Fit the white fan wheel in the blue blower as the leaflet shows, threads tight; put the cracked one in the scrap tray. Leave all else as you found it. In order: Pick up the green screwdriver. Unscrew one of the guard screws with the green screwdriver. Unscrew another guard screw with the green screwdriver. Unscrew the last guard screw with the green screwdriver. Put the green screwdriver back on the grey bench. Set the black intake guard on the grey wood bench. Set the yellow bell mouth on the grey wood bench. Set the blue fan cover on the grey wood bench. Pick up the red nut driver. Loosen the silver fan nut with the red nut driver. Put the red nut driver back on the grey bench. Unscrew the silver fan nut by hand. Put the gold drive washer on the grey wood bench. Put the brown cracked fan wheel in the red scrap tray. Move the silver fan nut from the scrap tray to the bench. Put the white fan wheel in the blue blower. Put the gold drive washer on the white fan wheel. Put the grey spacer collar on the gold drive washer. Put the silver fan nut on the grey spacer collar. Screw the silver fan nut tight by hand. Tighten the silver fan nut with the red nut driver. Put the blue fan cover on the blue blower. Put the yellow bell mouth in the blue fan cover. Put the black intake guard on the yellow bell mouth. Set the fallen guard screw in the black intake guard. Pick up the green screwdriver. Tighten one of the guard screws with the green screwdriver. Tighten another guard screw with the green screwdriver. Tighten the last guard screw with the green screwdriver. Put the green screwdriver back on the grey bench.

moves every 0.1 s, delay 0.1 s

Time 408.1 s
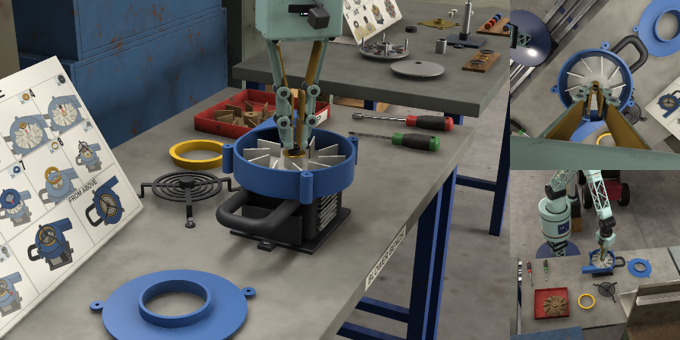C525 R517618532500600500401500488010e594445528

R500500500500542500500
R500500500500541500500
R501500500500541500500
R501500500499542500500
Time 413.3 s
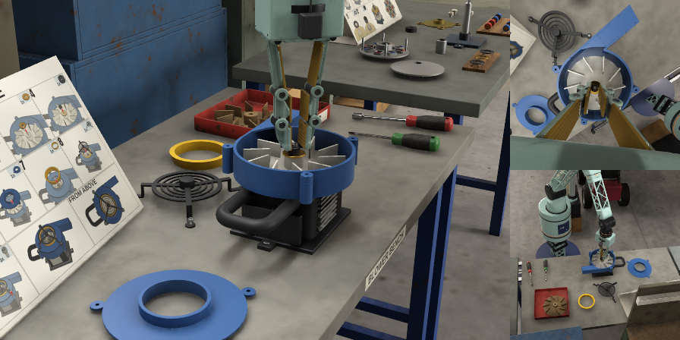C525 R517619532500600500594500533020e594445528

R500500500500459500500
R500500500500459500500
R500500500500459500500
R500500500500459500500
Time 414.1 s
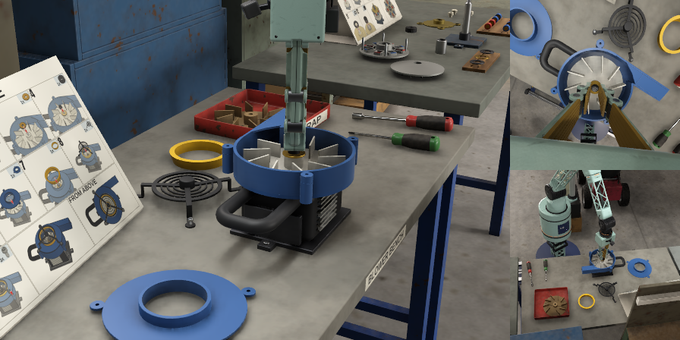C525 R517619532500600500502500600020e594445528

R500500500500459500500
R500500500500459500500
R500500499500459500500
R500500500500459500500
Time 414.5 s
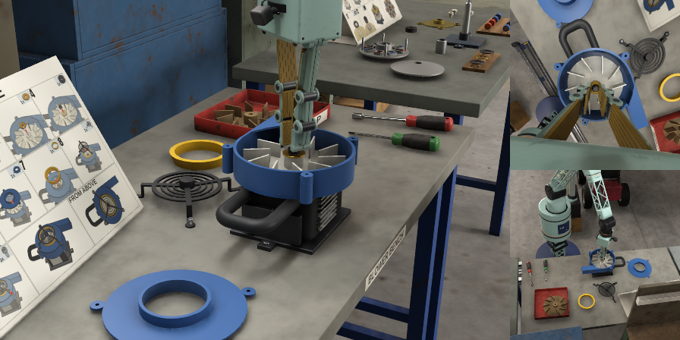C525 R517619532500600500445500583020e594445528

R500500500500459500500
R500500500500459500500
R500500500500459500500
R500500500500459500500
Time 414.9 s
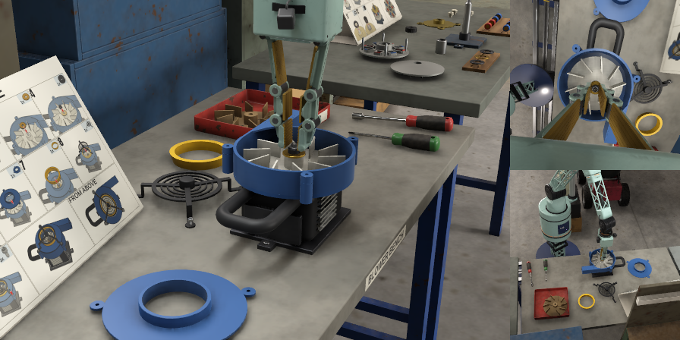C525 R517619532500600500407500538020e594445528

R500500500500458500500
R500500500500458500500
R500500500500459500500
R500500500500459500500
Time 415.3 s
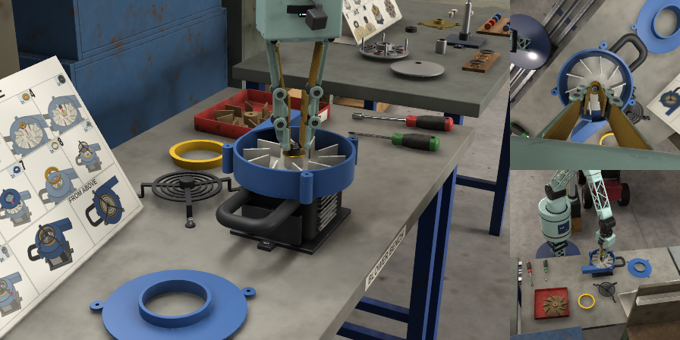C525 R517619532500600500402500478020e594445528

R500500500500459500500
R500500500500459500500
R500500500500459500500
R500500500500459500500
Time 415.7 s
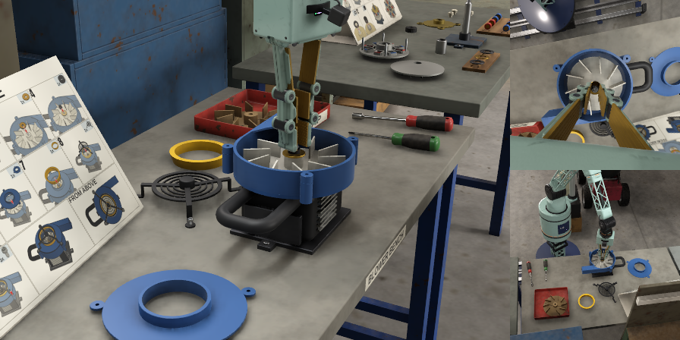C525 R517619532500600500432500426020e594445528

R500500500500459500500
R500500500500469500500
R500500500500485500500
hold
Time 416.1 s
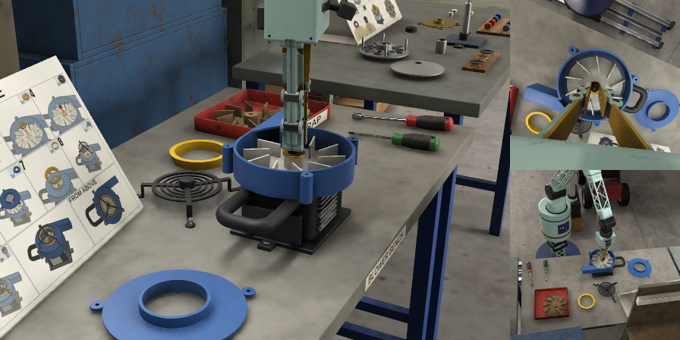C525 R517619532500600500476500403020e594445527

hold
R500500501500501500480
hold
R500500500
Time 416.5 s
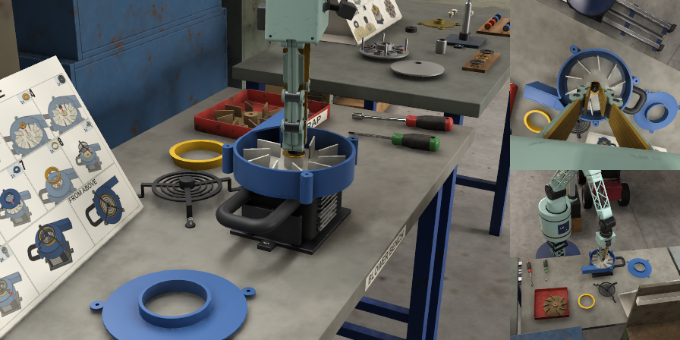C525 R517619532500600500477500403020e594445528

hold
hold
hold
R500500500500504500500
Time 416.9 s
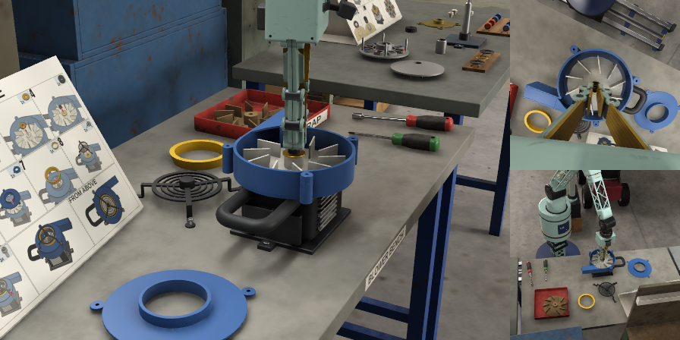C525 R517619532500600500476500403010e594445528

R500500500500518500500
R500500500500533500500
R500500500500541500500
R500500500500542500500
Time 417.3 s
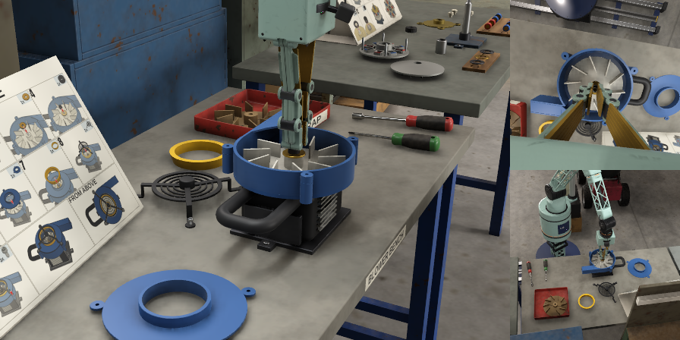C525 R517619532500600500447500415010e594445528

R500500500500541500500
R500500500500541500500
R500500500500541500500
R500500500500542500500
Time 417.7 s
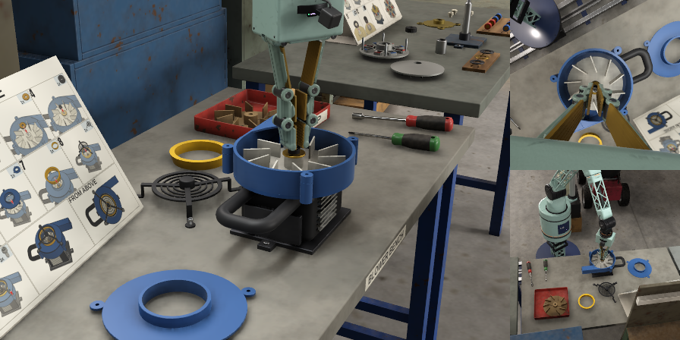C525 R517619532500600500408500461010e594445528

R500500500500541500500
R500500500500541500500
R500500500500542500500
R501500500500541500500
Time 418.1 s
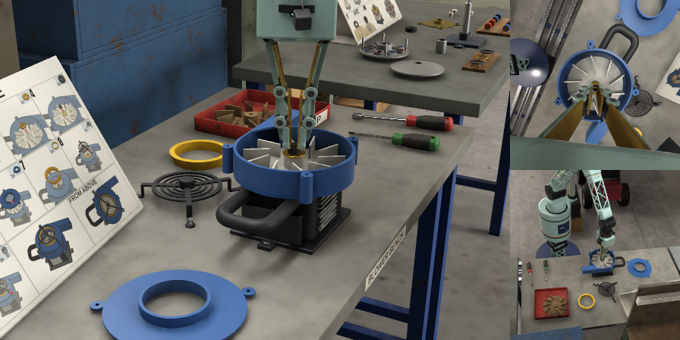C525 R517619532500600500402500520010e594445528

R501500500500541500500
R501500500500541500500
R501500500500542499500
R501500500500541499500
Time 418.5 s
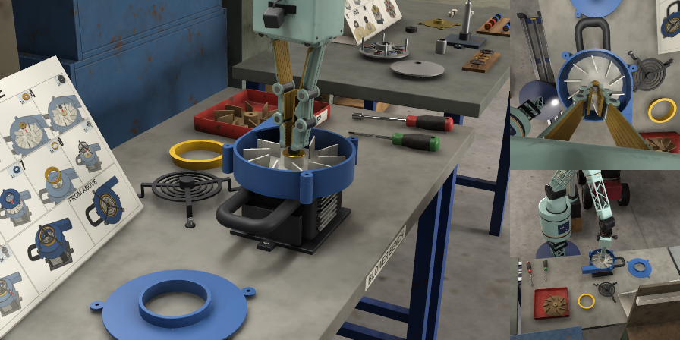C525 R516619532500600500431500572010e594445528

R501500500500541500500
R501500500500541500500
R501500500500542500500
R501500500500542499500
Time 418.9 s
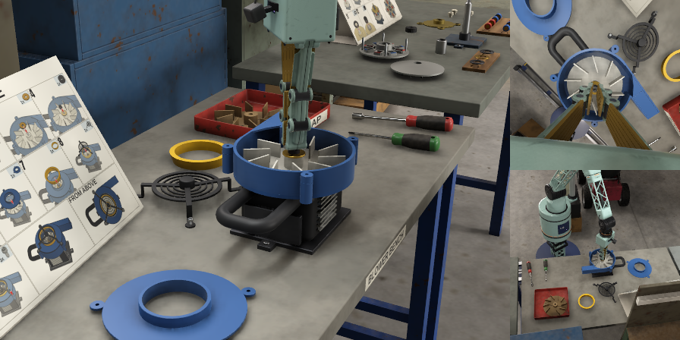C525 R516619532499600500484500599010e594445528

R501500500500541499500
R501500500500541500500
R501500500500541500500
R501500500500541500500
